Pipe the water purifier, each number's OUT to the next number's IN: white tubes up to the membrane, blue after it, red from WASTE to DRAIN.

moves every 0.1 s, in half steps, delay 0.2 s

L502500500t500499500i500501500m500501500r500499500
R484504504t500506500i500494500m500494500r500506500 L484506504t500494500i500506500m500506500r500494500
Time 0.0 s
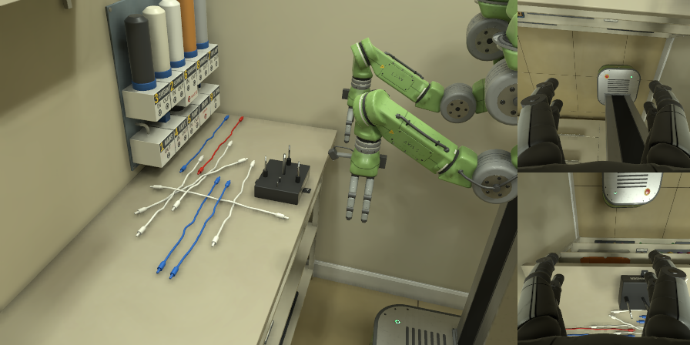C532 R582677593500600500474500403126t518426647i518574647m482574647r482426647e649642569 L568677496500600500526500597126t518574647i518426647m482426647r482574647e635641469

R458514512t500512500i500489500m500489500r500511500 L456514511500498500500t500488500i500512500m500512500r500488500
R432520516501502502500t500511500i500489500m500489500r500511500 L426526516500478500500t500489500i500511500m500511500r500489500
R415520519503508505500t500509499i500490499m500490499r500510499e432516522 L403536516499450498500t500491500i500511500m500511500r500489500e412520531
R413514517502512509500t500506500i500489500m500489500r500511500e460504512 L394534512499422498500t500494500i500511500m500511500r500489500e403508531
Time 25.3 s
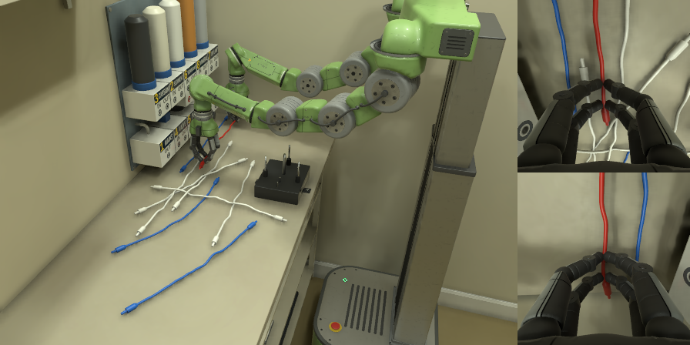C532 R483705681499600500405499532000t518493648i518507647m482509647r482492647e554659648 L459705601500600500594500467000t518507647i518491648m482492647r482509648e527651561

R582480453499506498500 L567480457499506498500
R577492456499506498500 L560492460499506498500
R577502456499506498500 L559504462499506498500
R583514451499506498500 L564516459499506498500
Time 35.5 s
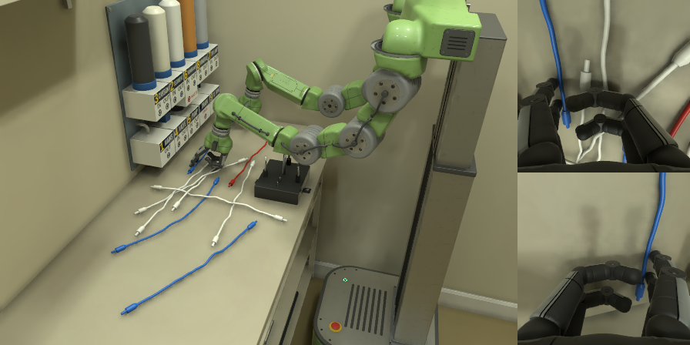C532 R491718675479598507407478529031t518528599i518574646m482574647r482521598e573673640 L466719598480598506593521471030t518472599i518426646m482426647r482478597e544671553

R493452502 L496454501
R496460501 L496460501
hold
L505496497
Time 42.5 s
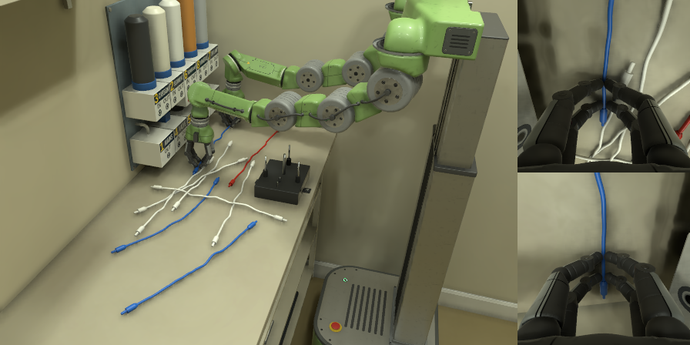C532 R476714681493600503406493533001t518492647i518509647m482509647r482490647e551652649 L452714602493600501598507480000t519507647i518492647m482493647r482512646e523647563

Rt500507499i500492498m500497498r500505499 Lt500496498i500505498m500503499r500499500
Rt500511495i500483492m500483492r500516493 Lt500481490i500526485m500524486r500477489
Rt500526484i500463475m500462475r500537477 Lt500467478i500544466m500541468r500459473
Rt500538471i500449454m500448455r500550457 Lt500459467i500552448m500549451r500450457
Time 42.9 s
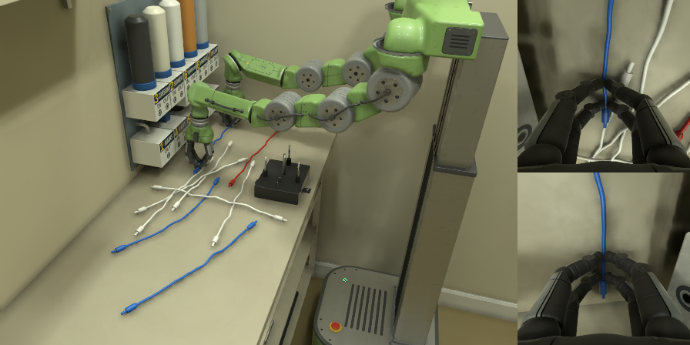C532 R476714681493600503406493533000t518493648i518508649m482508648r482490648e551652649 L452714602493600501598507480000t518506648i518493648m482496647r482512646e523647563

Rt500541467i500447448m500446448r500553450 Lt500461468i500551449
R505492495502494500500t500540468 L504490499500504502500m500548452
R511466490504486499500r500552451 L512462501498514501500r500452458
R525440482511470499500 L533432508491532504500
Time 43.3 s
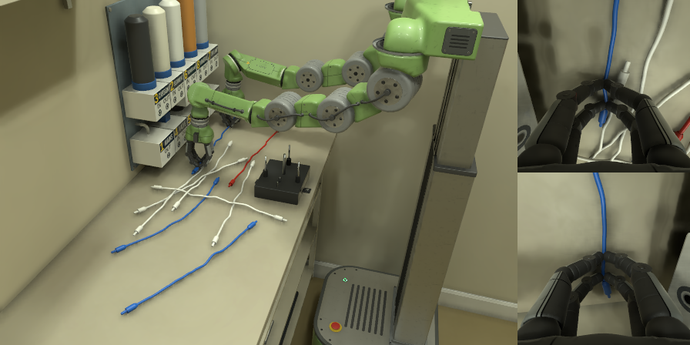C532 R476714681494600503405493532000t518494647i518507648m482507648r482492647e551653648 L452714602493600501598507479000t518505647i518495648m482497646r482510646e523648563

R544430472517450498500 L560410517483552508500
R557438469521436499500 L576404532481568512500
R553452472523428500500 L576406548478576513500
R542470480525424500500 L567416562478578513500
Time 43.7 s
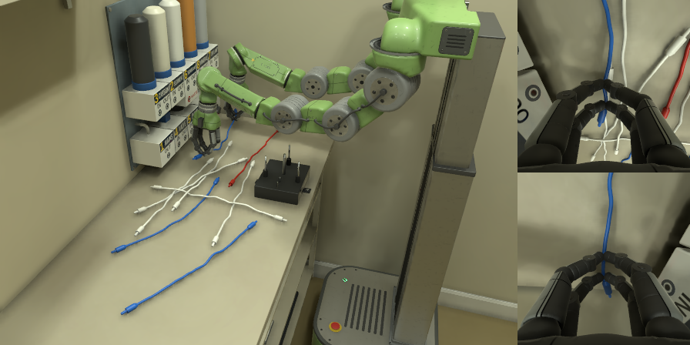C532 R483702677491599511400491499000t518494647i518507648m482507648r482492647e559658642 L461698606487599495585509447000t518505647i518495648m482497646r482509646e532650565

R530486487527424501500 L556422572480580515500
R518496494526424505500 L547426576481582518500
R509500498525422508500 L538428578484580521500
R495510503524424512500 L527430579488578524500
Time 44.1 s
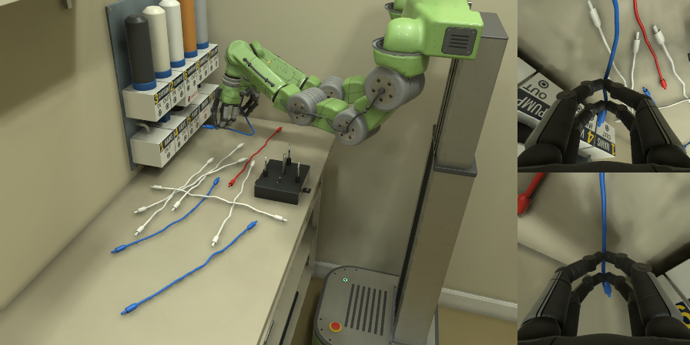C532 R489698675480596521416494446000t518494648i518507648m482508648r482493647e570665637 L473681620471595493541506409000t518505647i518495648m482497646r482509646e542645572

R477522509521426514500 L514430582492578525500
R465534514517434515500 L501438577496570522500
R463542515513446516500 L489452565500556516500
R471534509507466512500 L487470542501536511500
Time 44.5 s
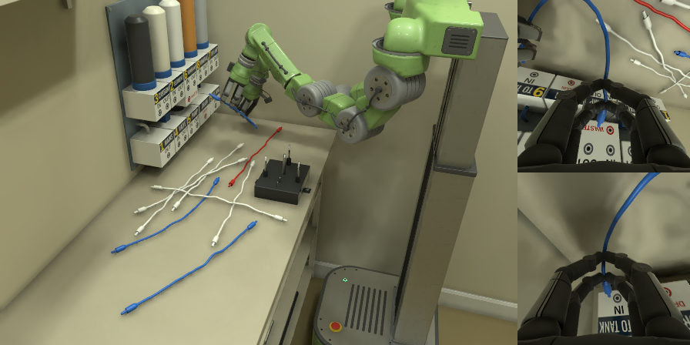C532 R486701676462590520450499413000t518494648i518507648m482508648r482493647e576671636 L476668636456590505492501400000t519505647i518495648m482497646r482509645e547643576

R486516505502484507500 L494484517500516506500
L500494500501504502500
hold
hold
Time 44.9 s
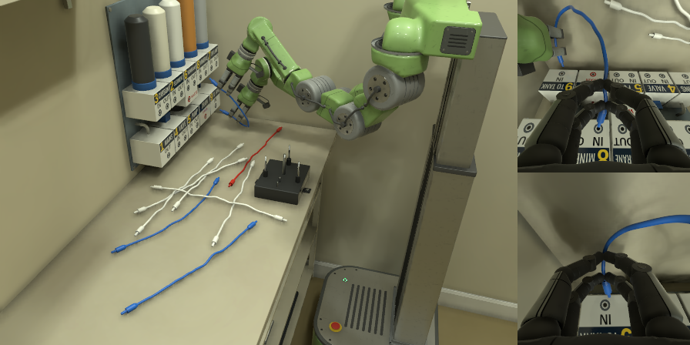C532 R480707679453587515471500404000t518494647i518507648m482508648r482493647e578674638 L473663644452587515470500405000t519505647i518495648m482497646r482509645e547640579

hold
hold
L501500496
hold
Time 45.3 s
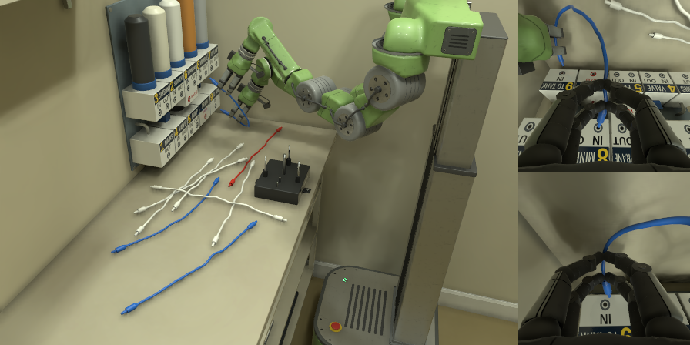C532 R481707678452587515470500405000t518494647i518507648m482508648r482493647e578674638 L474663644452586515470500405000t519505647i518495648m482497646r482509645e547640579

hold
hold
hold
R482490512
R467484525
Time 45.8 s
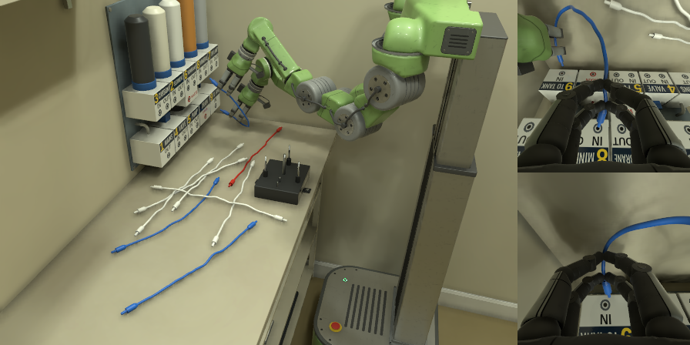C532 R481707678453587515470500405000t518494647i518507648m482508648r482493647e578674638 L474663644452587515470500404000t519505647i518495648m482497646r482509645e547640579

R468482521
R480488507
R491484496
R496476491
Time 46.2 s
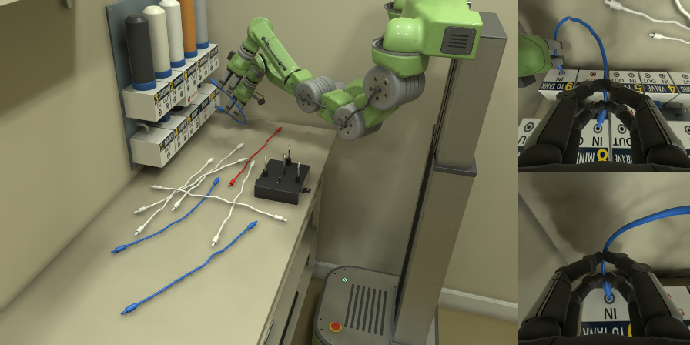C532 R475705682453587514470500405000t518494648i518507648m482507648r482493647e572670641 L473663644452587515470500404000t519505647i518495648m482497646r482509645e547640579

R497472489
R492472492
R484474496
R477474502503498503500
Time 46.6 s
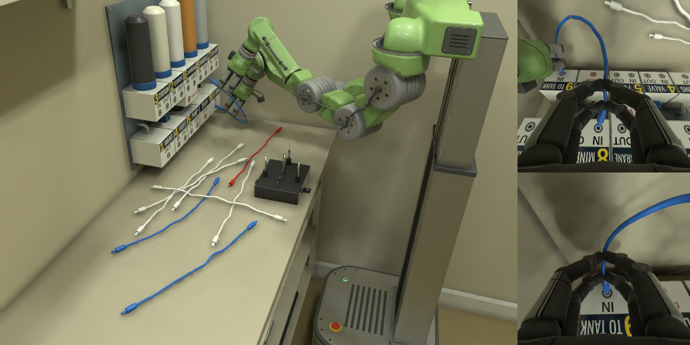C532 R475702681453587514470500405000t518494648i518507648m482507648r482493647e571669641 L474663644452586515470500404000t519505647i518495648m482497646r482509645e547640579

R472478505r500550452
R471482507
hold
hold
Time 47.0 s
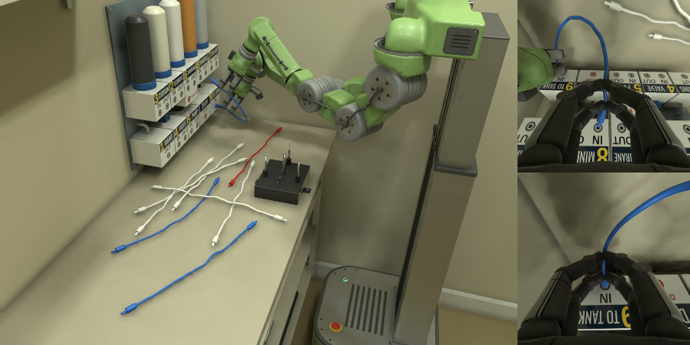C532 R473699681453587514471500404000t518494647i518507648m482508648r482493647e568666642 L474663644452586515470500404000t519505647i518495648m482497646r482509645e547640579

hold
R498496500
R510500494
R510500494
hold
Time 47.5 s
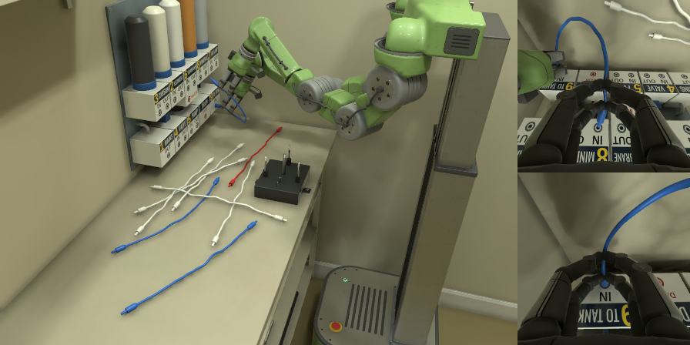C532 R473699681453587514471500404000t518494647i518507648m482508648r482493647e569667641 L474663644452586515470500404000t519505647i518495648m482497646r482509645e547640579

hold
hold
hold
hold
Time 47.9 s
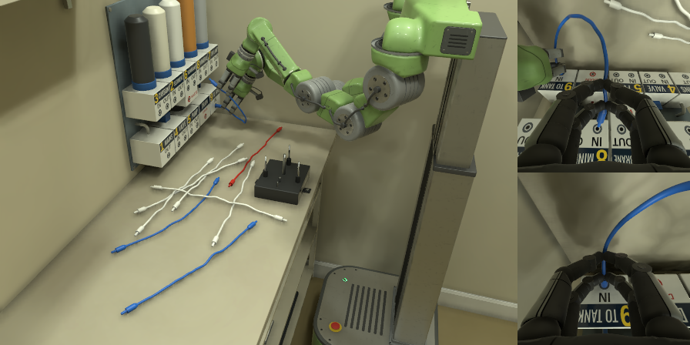C532 R474699681452587515471500404000t518494647i518507648m482507648r482493647e571668641 L473663644452587515471500404000t519505647i518495648m482497646r482509645e547640579

hold
Rt500536473i500452457m500450456r500546460
Rt500519487i500471480m500470479r500527482
Rt500499497i500498496m500497495r500502497
Rt500493499i500507499m500506498r500493500
Rt500493500i500508499m500506498r500492500
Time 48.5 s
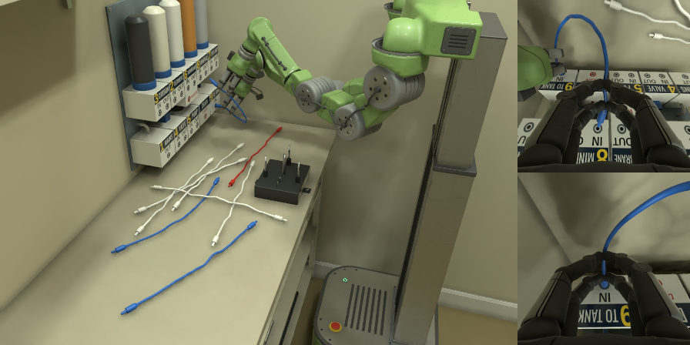C532 R474699681452587515471500404000t518493647i518507648m482508648r482493647e571668640 L473663644452587515470500404000t519505647i518495648m482497646r482509645e547640579

Rt500494501i500508501m500506500r500493501
Rt500498501i500506501m500503501r500497501
Ri500504501m500500501
R510484494t500501500r500501500 L505500505
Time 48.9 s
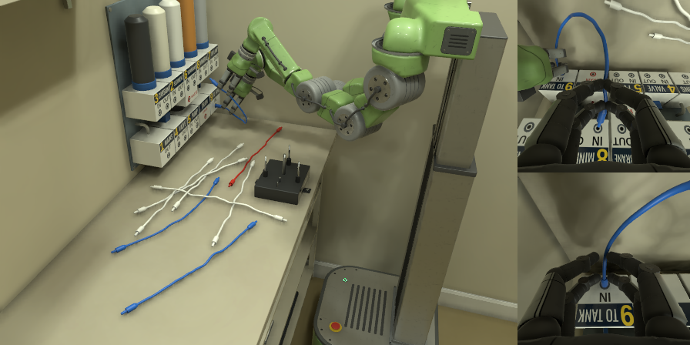C532 R474699681452587515471500404012t518486646i518514646m482514646r482486647e571668640 L474663644452587515470500404000t519505647i518495648m482497646r482509645e547640579

R521460491i500500501 L512500518
R540448490500506502500i500498500 L511502536
R559452488500514502500i500497500 L506506551
R578466487500522500500 L500508556
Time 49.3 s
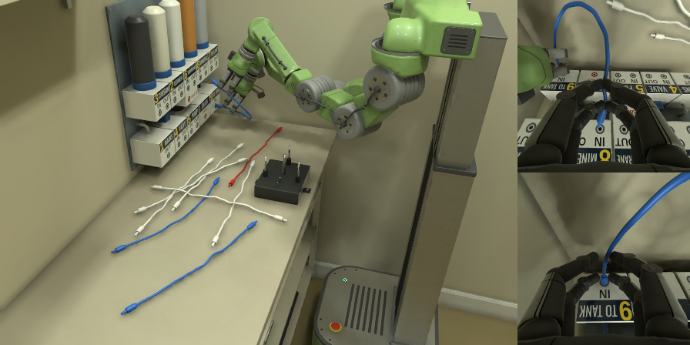C532 R476696680452587515471500404015t518486647i518517647m482514647r482486647e572668640 L474664646452587515470500404000t519505647i518495648m482497646r482509645e547640580

R590482486500528500500 L499508551
R589492484499528498500 L499506535
R575496482499524498500
R547496487500516498500
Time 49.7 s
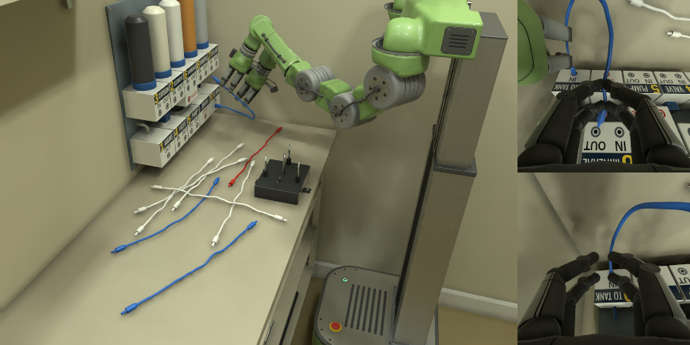C532 R493689678454586523455500411012t518486647i518514647m482514647r482486647e585673634 L474666658452587514471500404000t519505647i518495648m482497646r482509645e546633588

R520498493
R505498497500502498500
hold
hold
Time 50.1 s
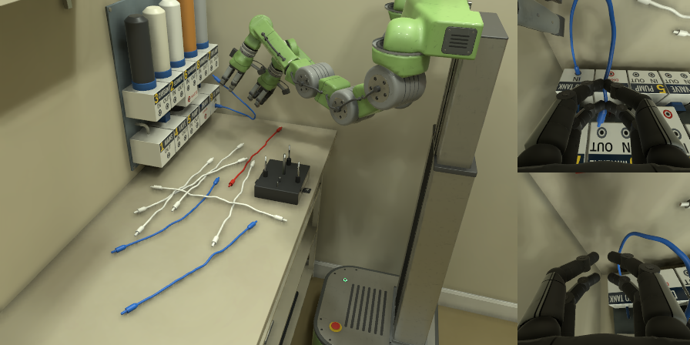C532 R501688676457586527447500415012t518486647i518514647m482514647r482486647e588674632 L474666659452587515470500404000t519505647i518495648m482497646r482509645e546633588

hold
hold
R503496495 L503496497
R503496495
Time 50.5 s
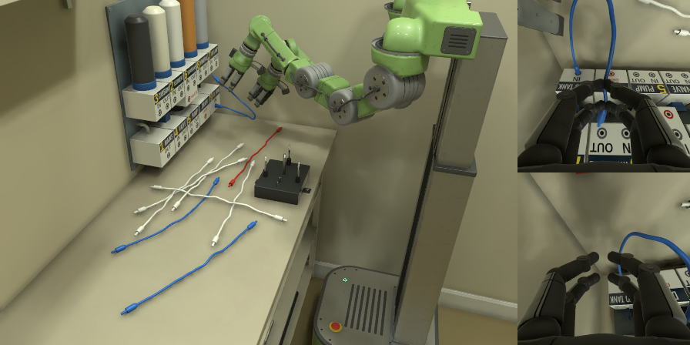C532 R501688676458587527447500415012t518486647i518514647m482514647r482486647e588674632 L474666659452587515470500404000t519505647i518495648m482497646r482509645e546633588

hold
hold
L499496498
L478494496
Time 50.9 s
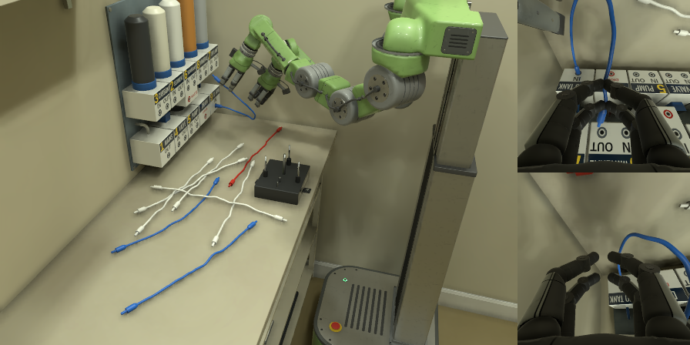C532 R502688676458587527447500415012t518486647i518514647m482514647r482486647e588674632 L474666659452587515470500404000t519505647i518495648m482497646r482509645e546633588

L460490496
L463488499
L481488503
L497484505
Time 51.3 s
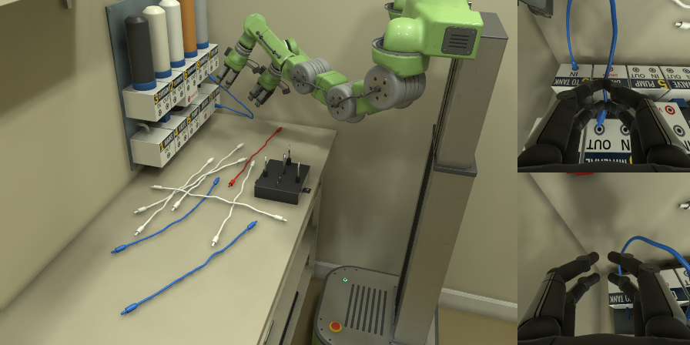C532 R502688676458587527447500415012t518486647i518514647m482514647r482486647e588674632 L468664660452587515471500404000t519505647i518495648m482497646r482509645e542628589

L505478505
L505470505
L500468506
L488470505
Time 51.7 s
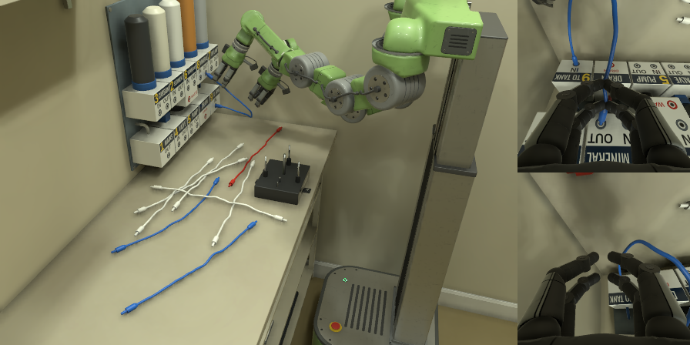C532 R502688676458586527447500415012t518486647i518514647m482514647r482486647e589674632 L469662661453587514471500404000t519505647i518495648m482497646r482509645e542625590

L477478502
L469486498
L468492496
L470492495
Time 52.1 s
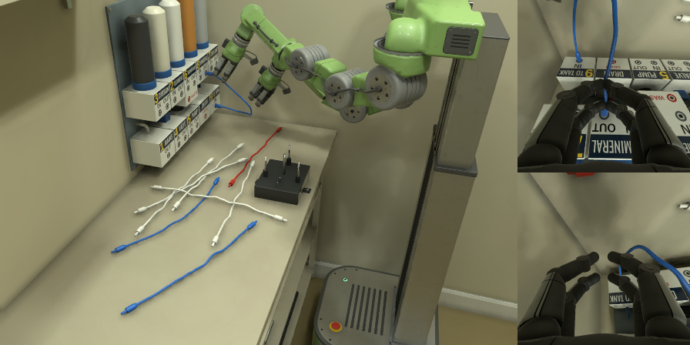C532 R502688676457586527447500415012t518486647i518514647m482514647r482486647e588674632 L468658662453587515470500404000t519505647i518495648m482497646r482509645e541620591

hold
hold
L497498495
L512498495
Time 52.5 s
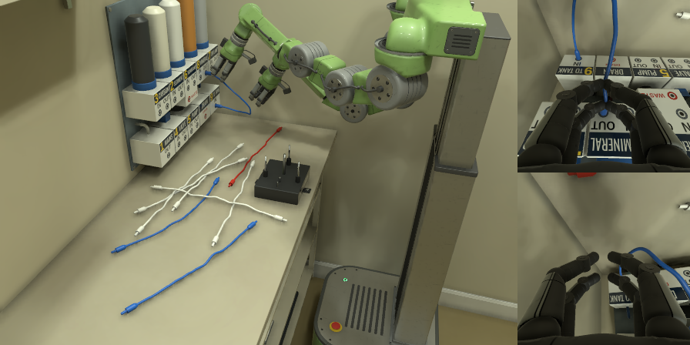C532 R502687676457586527447500415012t518486647i518514647m482514647r482486647e588674632 L467658662453587515470500405000t519505647i518495648m482497646r482509645e540618592

L514500495
R501498496
Lt500463471i500549454m500546456r500455462
Li500549453r500454461
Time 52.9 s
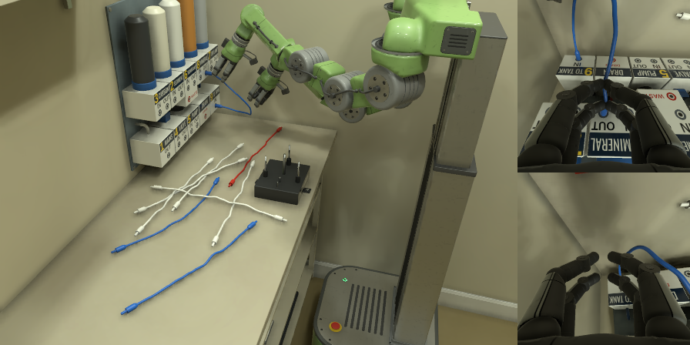C532 R501688676458587527447500415012t518486647i518514647m482514647r482486647e588674632 L468658662452587515470500404000t519505647i518495648m482497646r482509646e541622591

Lt500465474i500547459m500544461r500457466
Lt500464472i500548456m500545458r500456463
Lt500468477i500544463m500541465r500459469
L505496497t500484489i500525483m500522485r500476486
Lt500503498i500500496m500498498r500497498
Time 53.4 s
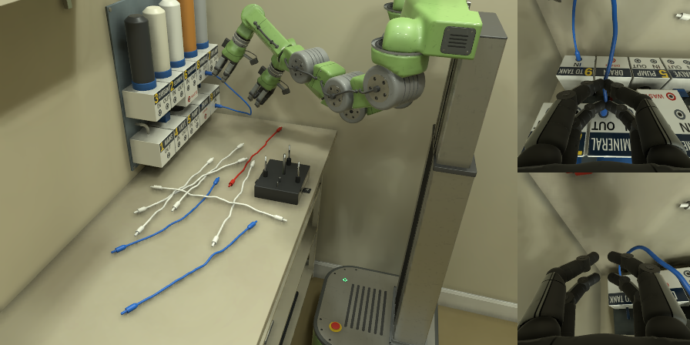C532 R501688676458587527447500415012t518486647i518514647m482514647r482486647e589674632 L468658662452587515470500404000t518505647i518495648m482497646r482509646e542622591

Lt500508500i500492499m500490500r500504501
Lt500509501i500490500m500489501r500505501
Lt500508501m500491501r500505501
L501500496t500506501i500497501m500497501
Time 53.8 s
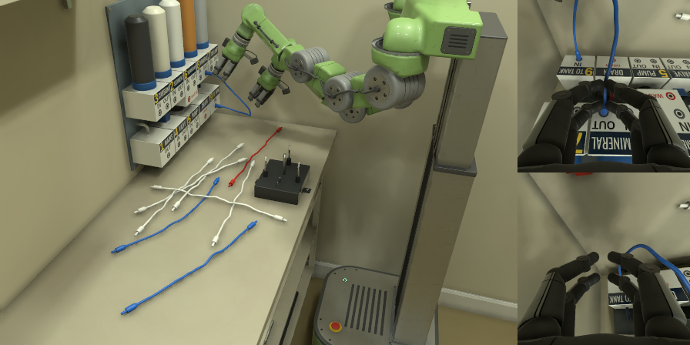C532 R502688675458587527447500415012t518486647i518514647m482514647r482486647e589674632 L468657662452587515470500404006t518511646i518489646m482489646r482512646e542622591

Lt500501500r500501500
R512496495499498498500 L510482492t500498500m500501500r500499500
R530492487497492495500 L523458489
R543488484498490493500 L533454475499500496500
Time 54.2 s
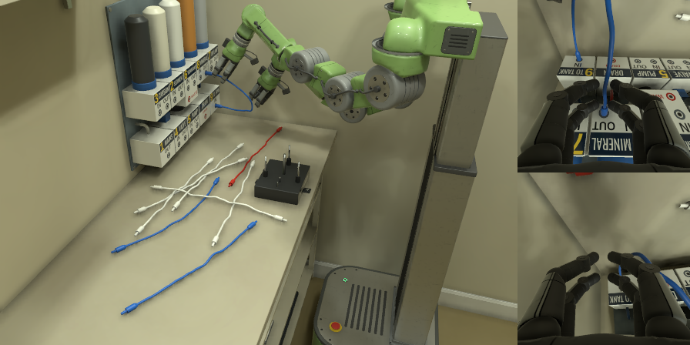C532 R502688675458587527447500415012t518486647i518514647m482514647r482486647e589674632 L468658662452587515470500404014t518516647i518486647m482486647r482515647e542622591

R548488483496488493500 L538470456495498486500t500499500
R543488486496488493500e510496501 L531506436493498480500e497502470
R535490486496488493500 L521544425494498476500
R526494488496490491500 L515576423492496475500
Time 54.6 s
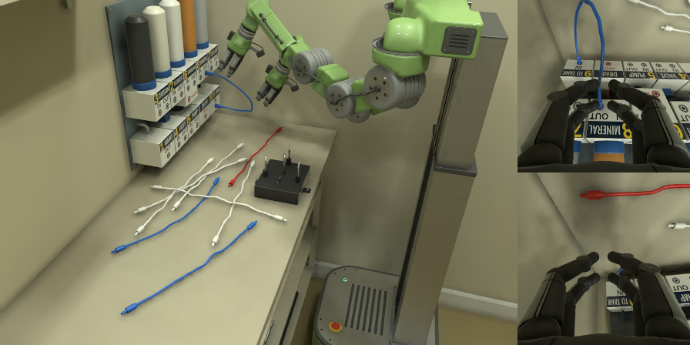C532 R511686672460589520454500411012t518486647i518514647m482514647r482486647e593673631 L476651654459590513471500404011t518513647i518486647m482486647r482514647e544622587

R523494489496490491500 L516588430491496477500
R523494489498490493500 L520594439493496478500
R523498489498490493500 L522596448493496478500
R521500489498490493500 L523596452493496478500
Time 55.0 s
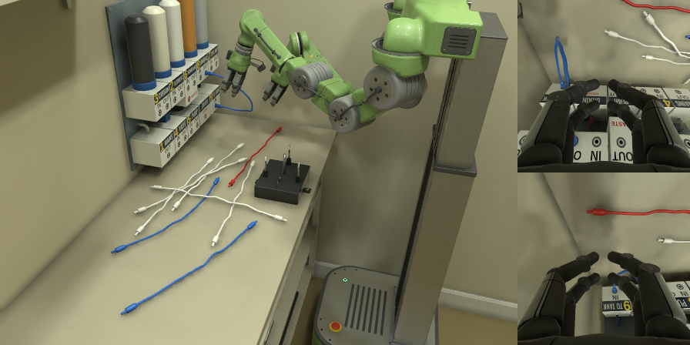C532 R516685670463592515461500408012t518486647i518514647m482514647r482486647e594672631 L479666641472596508473500404011t518513647i518486647m482486647r482514647e543630581

R519502488500490494500 L522598456493496478500
R518502488499490496500 L521602458495496480500
R515504489499492496500 L521600458495496480500
R512502495 L518588461496496483500
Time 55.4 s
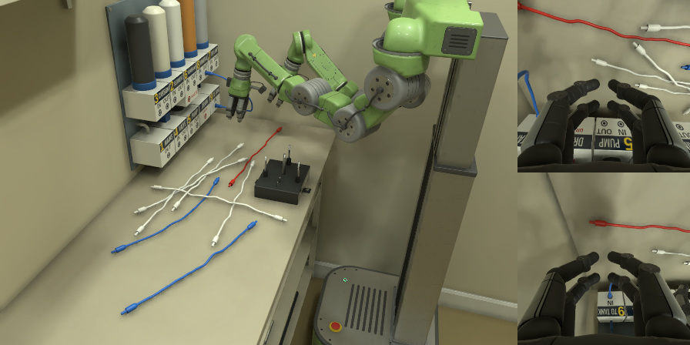C532 R520685668466593512467500405012t518486647i518514647m482514647r482486647e597670630 L484687632487599503476500403011t518513647i518486647m482486647r482514647e543641575

L516572469498496485500e495522486
L511546480499498489500
hold
R501500496500498500500
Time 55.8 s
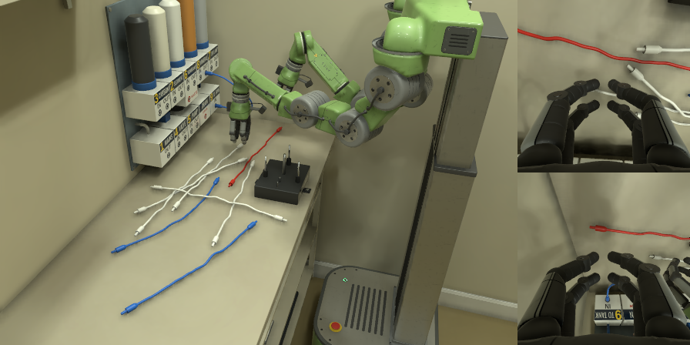C532 R522686668467594511470500405012t518486647i518514647m482514647r482486647e598670630 L487705625500600500478500402011t518513647i518486647m482486647r482514647e542649570

R501498496
L500498498
hold
B500503500
B500511500
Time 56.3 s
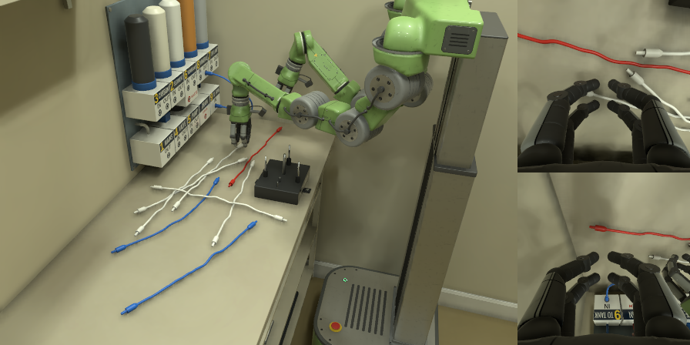C532 R522686668467594510471500404012t518486647i518514647m482514647r482486647e598670630 L488706625500600500478500402011t518513647i518486647m482486647r482514647e542649570

B501522499
R500496492 B501533499
B501543499
B501551499
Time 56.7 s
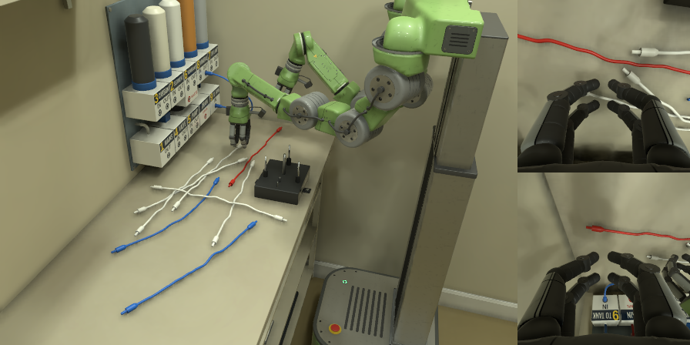C532 R520686663467594510471500404012t518486647i518514647m482514647r482486647e596669622 L486706620500600500478500402011t518513647i518486647m482486647r482514647e540649563

B502558499
B502564499
B502568499
B502569498
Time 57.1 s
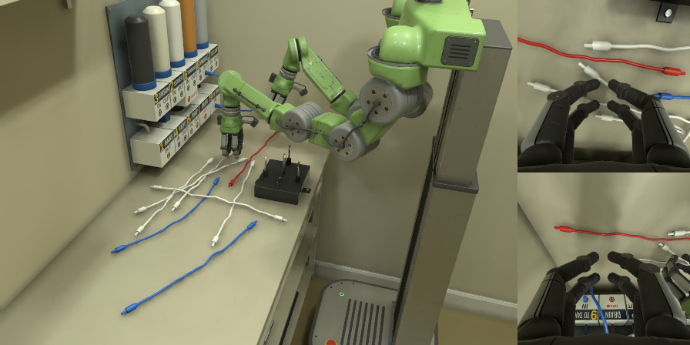C532 R513686641467594510470500404012t518486647i518514647m482514647r482486647e589669600 L479706598500600500478500402011t518513647i518486647m482486647r482514647e532649540

B502569498
B502567499
B502564499
B502558499
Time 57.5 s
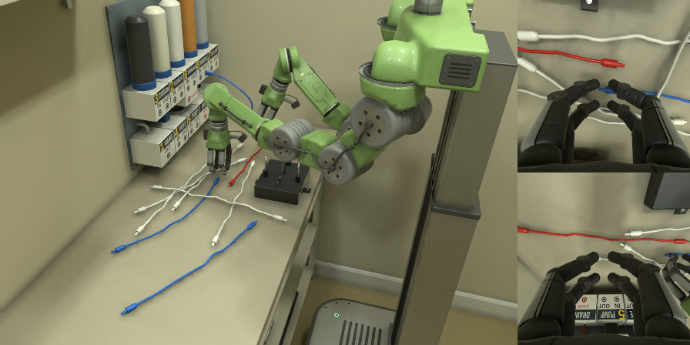C532 R505686614467594511470500405012t518486647i518514647m482514647r482486647e580670572 L470706572500600500477501403011t518513647i518486647m482486647r482514647e523649513

B501551499
B501543499
B501534499
B501523499
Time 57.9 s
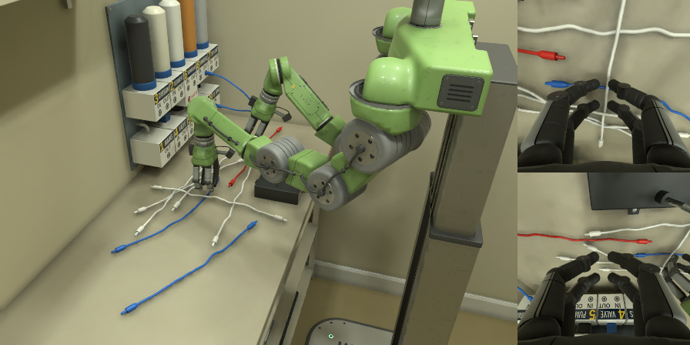C532 R497686592468594511470501405012t518486647i518514647m482514647r482486647e573670552 L462706549500600501477501403011t518513647i518486647m482486647r482514647e516649493

B500512500
hold
hold
hold
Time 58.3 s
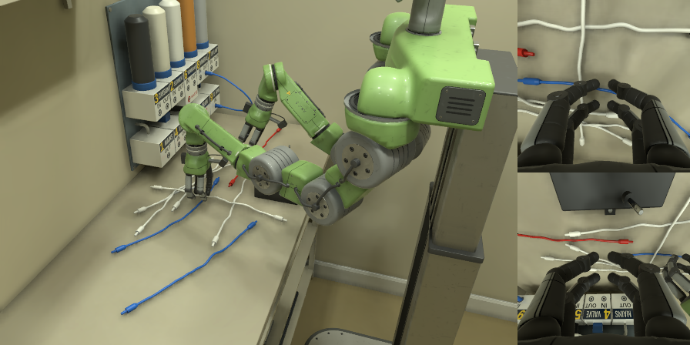C532 R494685583468594511469501405012t518486647i518514647m482514647r482486647e571670546 L460706541500600501477501403011t518513647i518486647m482486647r482514647e514649487

hold
hold
R497498497 L501496496
R486498513 L506490508
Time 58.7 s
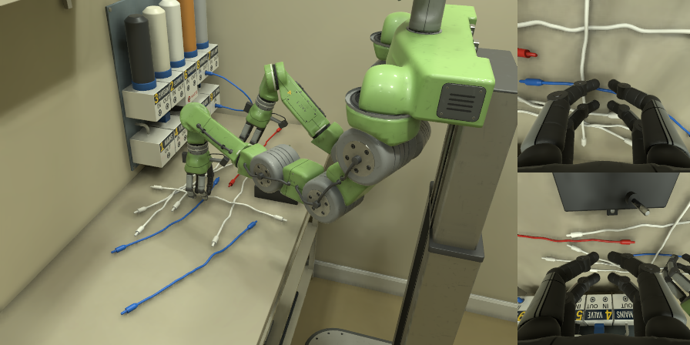C532 R495686585467594510470500405012t518486647i518514647m482514647r482486647e571670546 L460706543500600500477500403011t518513647i518486647m482486647r482514647e514649487

R473500534 L512484519
R456500553 L517486531500498500500
R447500561500498500500 L518496536
R449498555 L516508533500498500500
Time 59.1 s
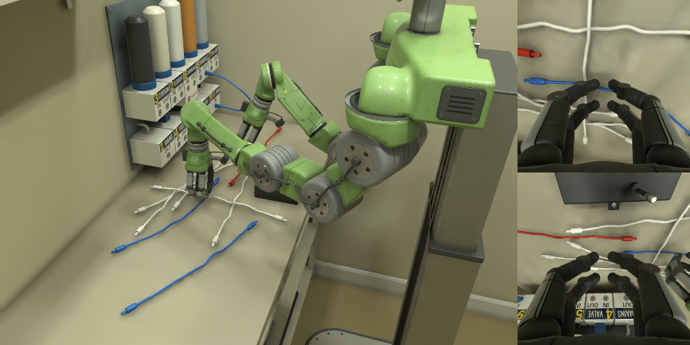C532 R490686589468594510470500405012t518486647i518514647m482514647r482486647e565668550 L461704545500600501477501403011t518513647i518486647m482486647r482514647e514647489

R460496541 L514516524
R480496522 L510510511
hold
R503498497
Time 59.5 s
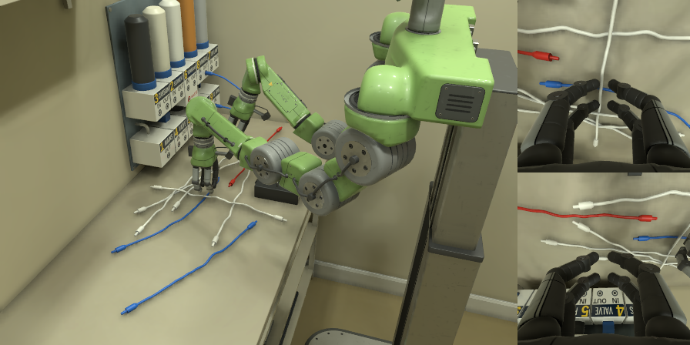C532 R481686600468594510470500404012t518486647i518514647m482514647r482486647e556665557 L464706552500600500478500402011t518513647i518486647m482486647r482514647e515647493

L503498497
hold
hold
R498498500 L500500498
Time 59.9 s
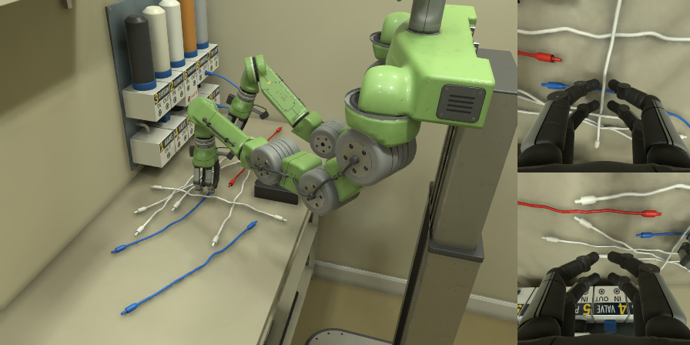C532 R481686600468594510470500404012t518486647i518514647m482514647r482486647e557666557 L464706552500600500478500402011t518513647i518486647m482486647r482514647e515647493

L500500500
R500498498
hold
hold
